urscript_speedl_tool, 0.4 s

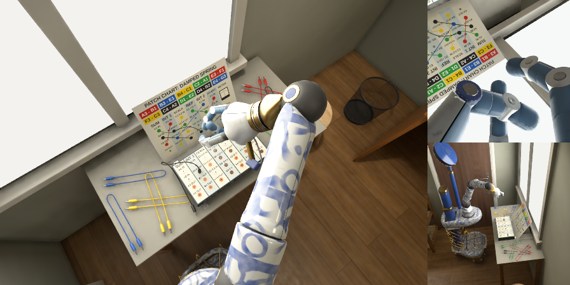R -7 564 248, -64 76 11, -75 -65 13, 26, tips 0 28 102, 15 9 146, -15 9 147. Base. Camera 995, 1 93 37, 100 -1 0

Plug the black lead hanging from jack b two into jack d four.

speedl(in_tool([0.000, -0.052, 0.061, 0.00, 0.00, 0.00]), a=5)
rq_move(209)
set_thumb([0.000, 0.000, 0.000])
set_index([0.000, 0.000, 0.000])
set_middle([0.000, 0.000, 0.000])
set_base([0.000, 0.000, 0.000])
